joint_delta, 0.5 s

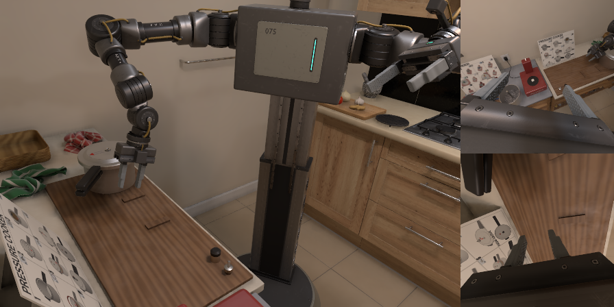R joints 89 51 -122 113 -53 -31 90, 493 -365 1016, 32 -8 -94, -79 53 -31, 44. L joints 81 68 -42 125 -66 7 -93, 519 280 1422, 59 -62 -51, -80 -52 -30, 110. Torso joints 943. Base. Camera 1240 214 1584, -84 -30 -45, -35 93 5

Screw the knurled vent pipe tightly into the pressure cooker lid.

R465401484521558352375500 L501500500500499501501500
